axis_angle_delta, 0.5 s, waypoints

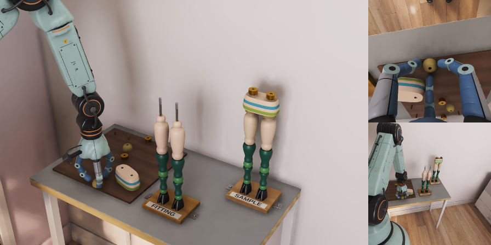R 391 -102 773, 1 0 -100, 50 86 0, 39, tips 0 -28 147, 24 14 147, -24 14 147. Camera -302 -1070 1620, 65 58 -50, 66 -75 -1

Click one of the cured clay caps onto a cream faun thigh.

position: 0.0 0.0 -0.9; rotation: -0.12 0.57 0.81 0.2; gripper: 3.2; thumb: 0.0 0.5 0.0; index: -0.4 -0.2 0.0; middle: 0.5 -0.2 0.0
